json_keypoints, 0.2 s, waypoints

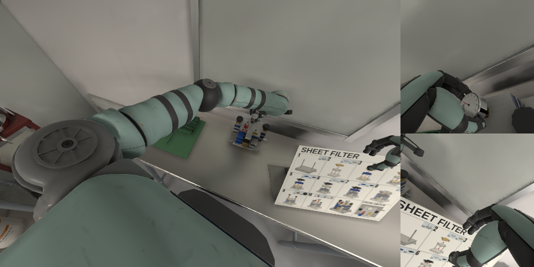R 444 -270 336, 0 0 -100, 100 1 0, 43, tips 12 12 104, 18 67 105, 3 67 106. L 611 58 167, 0 1 -100, -79 -62 -1, 39, tips 13 -12 104, 18 -64 106, 3 -62 106. Base. Head 33 54. Camera 57 37 673, 50 32 -81, 54 -84 0
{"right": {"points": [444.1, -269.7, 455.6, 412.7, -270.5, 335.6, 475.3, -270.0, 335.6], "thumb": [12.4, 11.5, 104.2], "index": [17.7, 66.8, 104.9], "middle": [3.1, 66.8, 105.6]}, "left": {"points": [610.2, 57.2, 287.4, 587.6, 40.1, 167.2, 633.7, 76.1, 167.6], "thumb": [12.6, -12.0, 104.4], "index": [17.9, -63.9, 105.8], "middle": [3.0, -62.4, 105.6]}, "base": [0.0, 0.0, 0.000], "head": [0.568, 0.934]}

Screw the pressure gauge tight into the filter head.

{"right": {"points": [443.8, -268.9, 455.8, 412.4, -269.9, 335.8, 475.1, -269.4, 335.8], "thumb": [12.6, 11.2, 104.2], "middle": [2.6, 67.4, 105.5]}, "left": {"points": [610.3, 56.3, 287.6, 590.5, 50.6, 167.7, 629.2, 62.7, 167.6], "thumb": [13.6, -28.0, 101.4], "index": [16.9, -52.9, 102.8], "middle": [4.0, -55.4, 103.6]}, "base": [0.0, -0.1, 0.000], "head": [0.567, 0.934]}
